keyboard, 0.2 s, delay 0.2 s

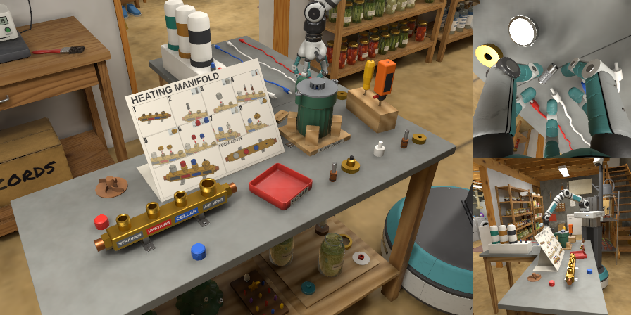R 251 707 1461, 0 100 0, -66 0 75, 54, tips 0 -35 147, 33 -10 147, 21 28 147, -21 28 147, -33 -11 147. Base. Camera 783, -2 59 81, 100 4 0

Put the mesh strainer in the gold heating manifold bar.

> f17 x6 index 1 0 1 middle 1 1 1 ring -1 1 1 little -1 0 1
